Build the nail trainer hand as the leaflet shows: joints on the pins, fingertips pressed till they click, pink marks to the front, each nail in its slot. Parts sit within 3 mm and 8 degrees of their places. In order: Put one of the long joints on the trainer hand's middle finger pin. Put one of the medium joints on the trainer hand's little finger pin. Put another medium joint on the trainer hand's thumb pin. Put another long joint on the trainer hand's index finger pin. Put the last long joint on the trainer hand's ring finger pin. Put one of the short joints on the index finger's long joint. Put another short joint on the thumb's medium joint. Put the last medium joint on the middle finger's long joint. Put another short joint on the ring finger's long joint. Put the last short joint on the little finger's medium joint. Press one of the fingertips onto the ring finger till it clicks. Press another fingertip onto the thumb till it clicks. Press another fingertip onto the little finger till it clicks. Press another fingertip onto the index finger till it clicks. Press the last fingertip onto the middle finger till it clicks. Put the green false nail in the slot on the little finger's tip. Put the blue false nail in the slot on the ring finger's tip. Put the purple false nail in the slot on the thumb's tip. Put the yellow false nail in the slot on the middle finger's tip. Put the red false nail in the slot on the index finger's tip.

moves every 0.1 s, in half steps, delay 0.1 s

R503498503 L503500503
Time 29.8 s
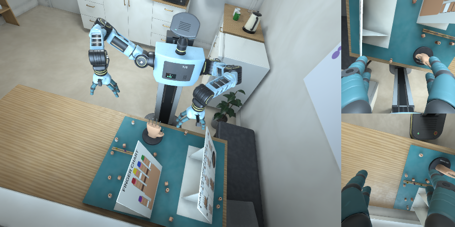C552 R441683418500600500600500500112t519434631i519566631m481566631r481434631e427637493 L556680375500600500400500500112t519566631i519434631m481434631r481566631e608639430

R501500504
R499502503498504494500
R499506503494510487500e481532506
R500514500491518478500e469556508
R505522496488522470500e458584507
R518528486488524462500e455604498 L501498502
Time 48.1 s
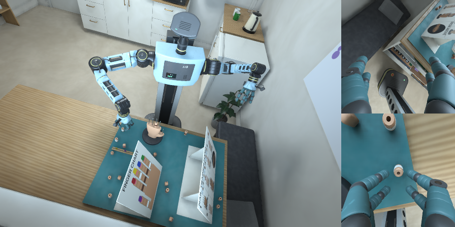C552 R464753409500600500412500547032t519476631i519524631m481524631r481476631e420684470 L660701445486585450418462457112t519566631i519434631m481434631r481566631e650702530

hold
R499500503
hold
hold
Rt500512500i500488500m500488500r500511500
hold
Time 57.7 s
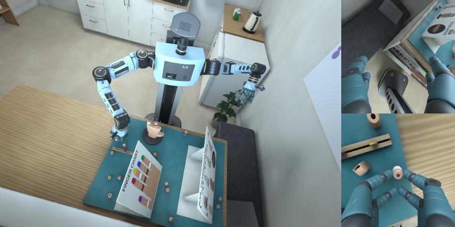C552 R458751390483598509413481546013t519485630i519514631m481507628r481493628e430685450 L660701445486585450418462457112t519566631i519434631m481434631r481566631e651702529

R550398557499510496500
R567390571499524492500
R582388577501536489500
R592392577499544485500
R601398577499550485500e502468493
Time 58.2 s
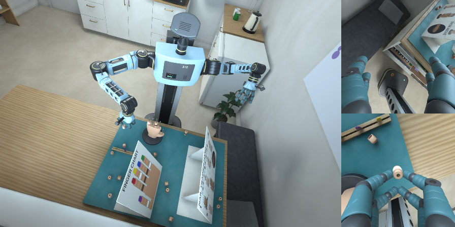C552 R471730402489599509420486558013t519485630i519514631m481507628r481493628e426680454 L660701445486585450418462457112t519566631i519434631m481434631r481566631e651702529

R610406574499554485500e511474482
R623418569501556489500e524476458
R635432561499558492500e545478439
R646448547501558496500
R655466532504558499500
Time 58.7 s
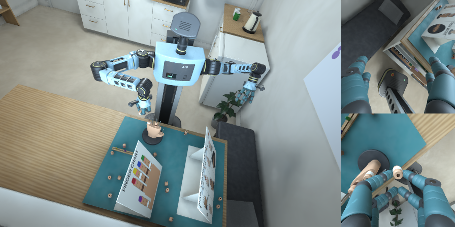C552 R496712416500600508448493585013t519485630i519514631m481507628r481493628e429674449 L660701445486585450418462457112t519566631i519434631m481434631r481566631e651702530

R657484510507556502500
R654502488509554503500
R634516459509550503500
R601526428508544504500
R562532404508540504500
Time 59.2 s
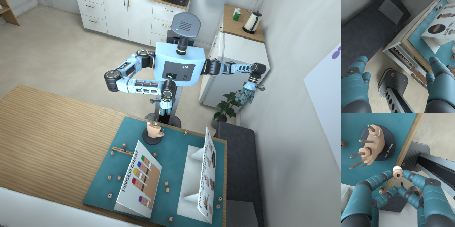C552 R527711414501599513484487598013t519485630i519514631m481507628r481493628e452671429 L661701445486585450418462457112t519566631i519434631m481434631r481566631e651702529

R527534395508536504500
R504532402507530502500
R492526423504522501500
R490518451501514502500
R492510475498508501500
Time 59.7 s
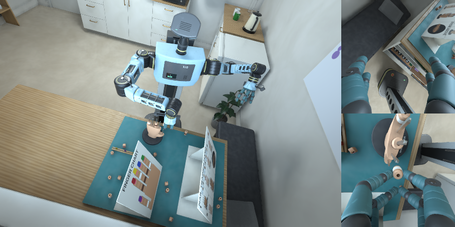C552 R532717395502598520506480598013t519485630i519515631m481507628r481493628e465673423 L660701445486585450418462457112t519566631i519434631m481434631r481566631e651702530

hold
hold
hold
R499500503494500500500
R499502503489500499500
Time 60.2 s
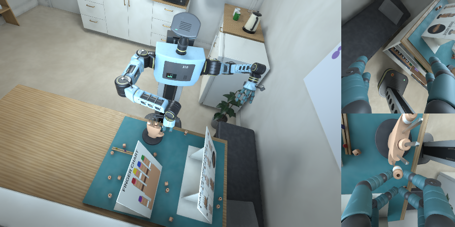C552 R531718393502598518509481598013t519485630i519515631m481507628r481493628e466673423 L660701445486585450418462457112t519566631i519434631m481434631r481566631e650702530

R499506503485500501500
R499512503485500501500
R499518503
R499524503
R498534501
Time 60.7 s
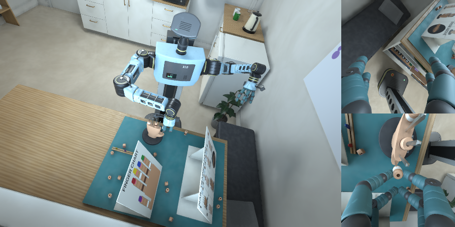C552 R532720393501599510509490599013t519485630i519515631m481507628r481493628e464674424 L660701445486585450418462457112t519566631i519434631m481434631r481566631e651702530

R498546501
R496558501
R497564503
R499556503
R499546503
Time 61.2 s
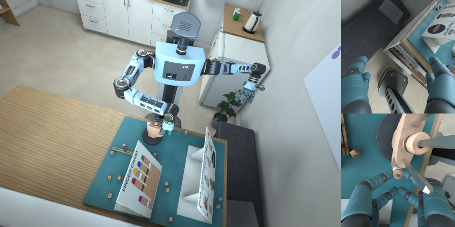C552 R531731393501599510509490599013t519485630i519515631m481507628r481493628e464678424 L660701445486585450418462457112t519566631i519434631m481434631r481566631e651702530

R499528503
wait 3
Rt500505498i500491497m500498499
Rt500502500i500497499m500499500r500501500
Rt500499500i500501500m500501500r500499500
Rt500497500i500503500m500503500r500497500
Rt500495500i500505500m500505500r500495500
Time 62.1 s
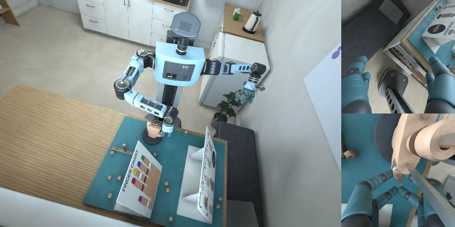C552 R532736393501600510509490599015t519484631i519515631m481507628r481493628e464681424 L660701445486585450418462457112t519566631i519434631m481434631r481566631e651702530

Rt500491500i500509500m500512502r500488502
Rt500494500i500507500m500513502r500487502
Rm500511502r500489502
Rm500507502r500493502
Rm500504501
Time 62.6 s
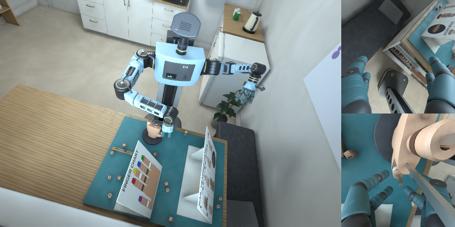C552 R532736393501600510509490599031t519476631i519524631m481520630r481480630e464681424 L660701445486585450418462457112t519566631i519434631m481434631r481566631e651702530

R499494503
R499476503
R501450504m500501500r500499500
R505416509
R512388519
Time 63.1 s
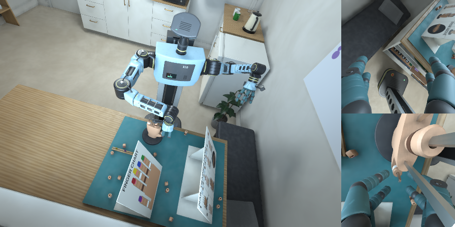C552 R532733393502600510509490599032t519476631i519524631m481523631r481477631e464679424 L660701445486585450418462457112t519566631i519434631m481434631r481566631e651702530

R526370536504496501500
R540366552508490499500e535426493
R556378564511486501500e551416494
R567394564513482500500e561410499
R575428549511482501500e571432500
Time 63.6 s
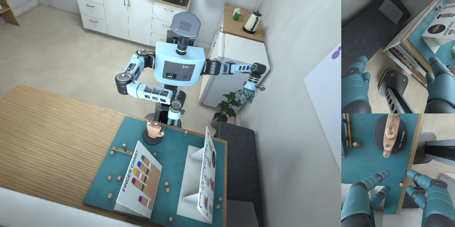C552 R538708400501599512504487599032t519476631i519524631m481524631r481476631e468666423 L660701445486585450418462457112t519566631i519434631m481434631r481566631e650702530

R579462531508484499500
R583512509505484496500
R585556496502482493500
R584594494496478489500
R580618499489478485500
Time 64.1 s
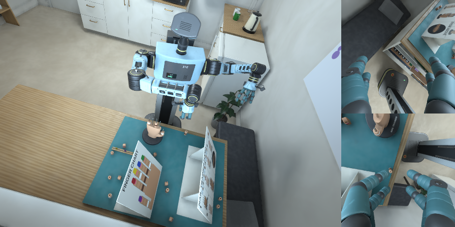C552 R555702406500598518492482598032t519476631i519524631m481524631r481476631e484659422 L661701445486585450418462457112t519566631i519434631m481434631r481566631e651702529

R570634509482478478500
R560638516479480475500
R545630517481482475500
R532614515484486478500
R518590511489492485500
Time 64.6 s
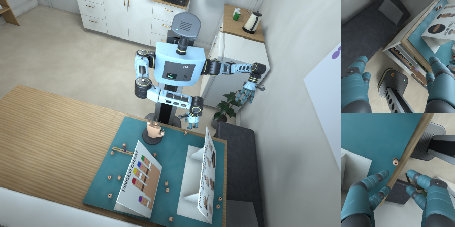C552 R571729407510599509475493597032t519476631i519524631m481524631r481476631e491672421 L660701445486585450418462457112t519566631i519434631m481434631r481566631e651702530

R506566506493496490500
R501538504
hold
hold
hold
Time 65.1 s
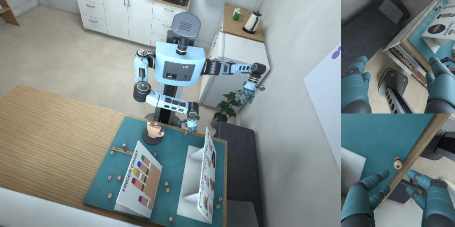C552 R573742408517598505471500596032t519476631i519524631m481524631r481476631e490678421 L660701445486585450418462457112t519566631i519434631m481434631r481566631e651702530

hold
Re502482499
R499500503e511450501 Le501502497
Re518424503
Re526410508
Re534408514
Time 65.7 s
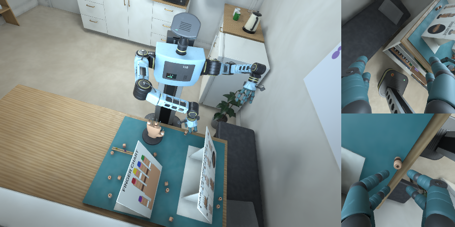C552 R573742408517598505471500596032t519476631i519524631m481524631r481476631e491672421 L660701445486585450418462457112t519566631i519434631m481434631r481566631e651703529

Re538410521
hold
hold
hold
hold
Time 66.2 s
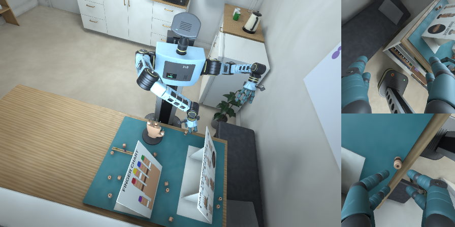C552 R573742408517598505471500596032t519476631i519524631m481524631r481476631e496657424 L661701445486585450418462457112t519566631i519434631m481434631r481566631e651703529

R498498501
hold
hold
R499512503
R499532503
R499544503
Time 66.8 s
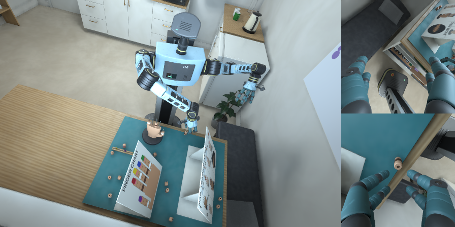C552 R573743408517598505471500596032t519476631i519524631m481524631r481476631e497657424 L660701445486585450418462457112t519566631i519434631m481434631r481566631e651703529

R499546503
R499534503
hold
R497506503
hold
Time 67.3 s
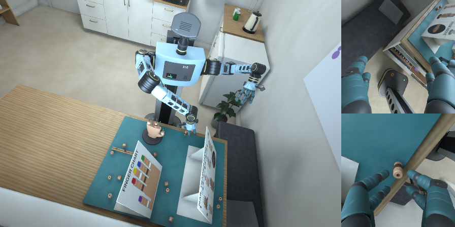C552 R574751408517598505471500596032t519476631i519524631m481524631r481476631e498662423 L660701445486585450418462457112t519566631i519434631m481434631r481566631e651703529

hold
hold
Rt500507500i500492500m500492500r500508500
Rt500511500i500488500m500489500r500512500
Rt500511500m500489500
Rt500502500i500495499m500495499r500505499
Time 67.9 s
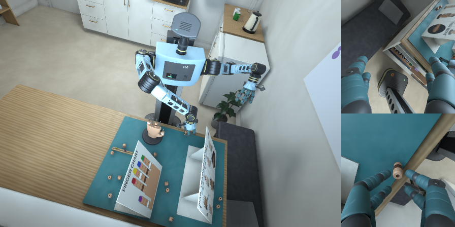C552 R573751408517598505471500596021t519482631i519519631m481519631r481481631e498662423 L660701445486585450418462457112t519566631i519434631m481434631r481566631e651703529

Rt500504498i500491496m500492497r500508497
Rt500505497i500489495m500492496r500508496
R498492501t500508497i500488496m500491497r500509497
R498472501i500490497
R496444501e494466506
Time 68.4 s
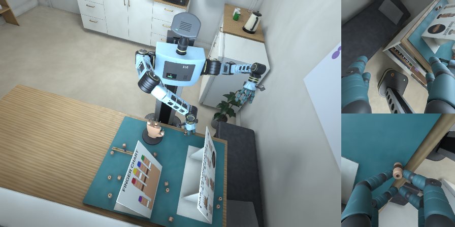C552 R573751408517598505471500596014t519485630i519514630m481507628r481493628e498661423 L660701445486585450418462457112t519566631i519434631m481434631r481566631e651703529

R490408501
R481378500503502501500i500489496
R466360498505510503500
R453352496508516504500
R436354491509522501500
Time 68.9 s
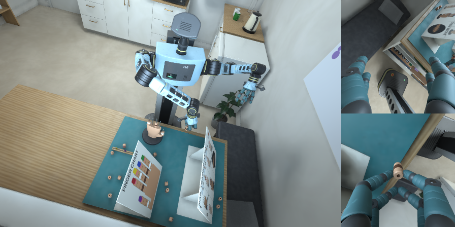C552 R571732407517598505473500596014t519485630i519515631m481507628r481493628e493651425 L661701445486585450418462457112t519566631i519434631m481434631r481566631e651703529

R422362485509526501500
R403384474506528500500
R388408467503528501500
R370434462499528503500
R361454461496528501500e398480541
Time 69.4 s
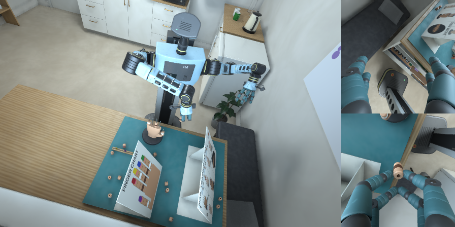C552 R554705403518598506491496600014t519485630i519515631m481507628r481493628e475639431 L660701445486585450418461457112t519566631i519434631m481434631r481566631e651703529

R366468468494524502500
R383478475494518502500
R411488485494512502500
R438496491
R465498495499504503500
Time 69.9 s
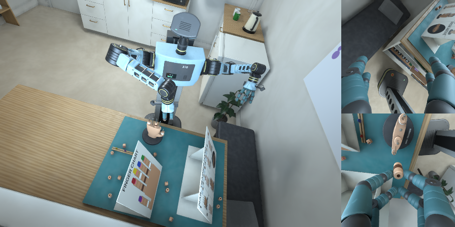C552 R529698396518598499507500600014t519485630i519515631m481507628r481493628e456637439 L660701445486585450418462457112t519566631i519434631m481434631r481566631e651703529

hold
R494500500
hold
hold
R499504503505500503500
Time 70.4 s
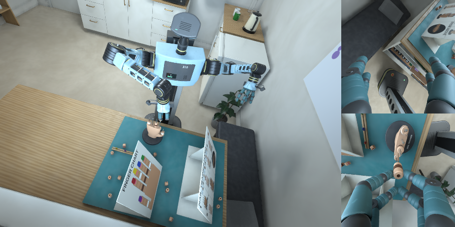C552 R525698395517599498509500600014t519485630i519515631m481507628r481493628e453637441 L660701445486585450418462457112t519566631i519434631m481434631r481566631e651703529

R500510500509500503500
R500516500
R498522501
R497526503
R497532503
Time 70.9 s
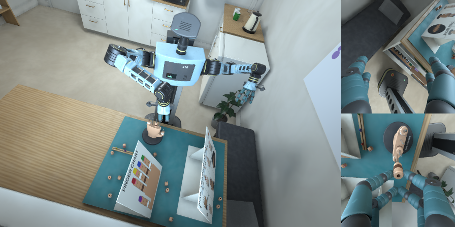C552 R525700395515599502509496600014t519485630i519515631m481507628r481493628e455638439 L661701445486585450418462457112t519566631i519434631m481434631r481566631e651703529

R499544503500500500500
R499556503
R499564503
R497566503
R499556503e505514490
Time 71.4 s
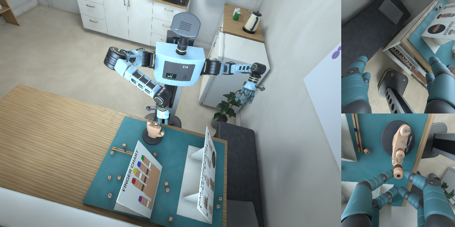C552 R525710395515599503509496600014t519485630i519515631m481507628r481493628e455642437 L660701445486585450418462457112t519566631i519434631m481434631r481566631e651703529

R499542503
R499526503
hold
hold
hold
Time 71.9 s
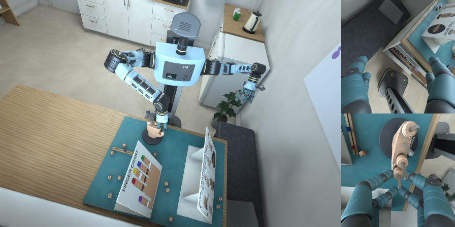C552 R525719395515599503509496600013t519485630i519515631m481507628r481493628e455644435 L660701445486585450418462457112t519566631i519434631m481434631r481566631e651703529

Rt500505499i500491497m500498499r500502499
Rt500502500i500497499m500499500r500501500
Rt500499500i500501500m500501500r500499500
Rt500497500i500503500m500503500r500497500
Rt500495500i500505500m500505500r500495500
Rt500490500i500509500m500513502r500487502
Rt500494500i500507500m500513502r500487502
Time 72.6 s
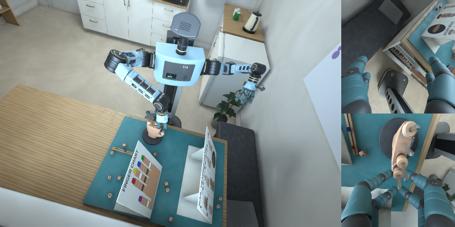C552 R525719395515599503509496600019t519482631i519518631m481509628r481491629e455644435 L660701445486585450418462457112t519566631i519434631m481434631r481566631e651703529

Ri500504500m500511502r500489502
Rm500507501r500493501
hold
R496496501
R498482501
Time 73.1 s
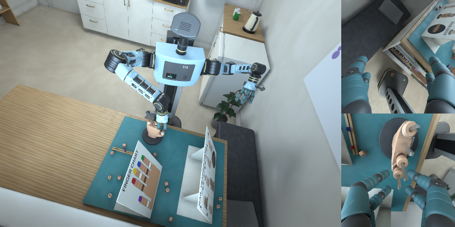C552 R525719395515599503509496600032t519476631i519524631m481523631r481477631e455644435 L660701445486585450418462457112t519566631i519434631m481434631r481566631e651703529

R499464503
R499446503
R499438503
R499442503
R499454503
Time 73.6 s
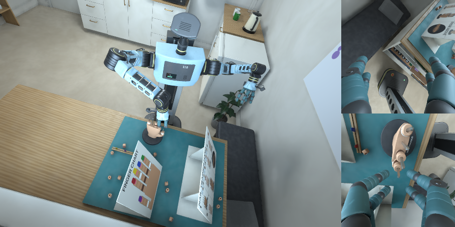C552 R525711395515599502509496600032t519476631i519524631m481523631r481477631e455642437 L660701445486585450418462457112t519566631i519434631m481434631r481566631e651703529

R499472503
hold
hold
hold
B500500501
B500498507
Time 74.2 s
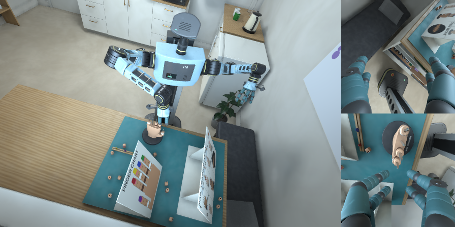C552 R525706395515599503509496600032t519476631i519524631m481523631r481477631e455640438 L660701445486585450418462457112t519566631i519434631m481434631r481566631e651703529

B499495520
B498491534
B498488547
B497485558
B497483566
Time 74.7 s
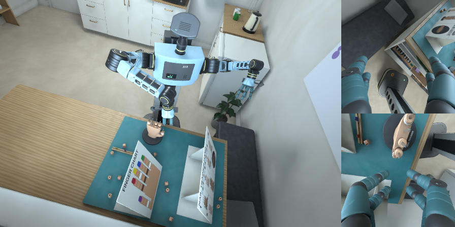C552 R532706394515599504500496600032t519476631i519524631m481523631r481477631e458640431 L662701456491585449423462450112t519566631i519434631m481434631r481566631e645703540

B497481572
B497481575
B497481574
B497482570
B498483564
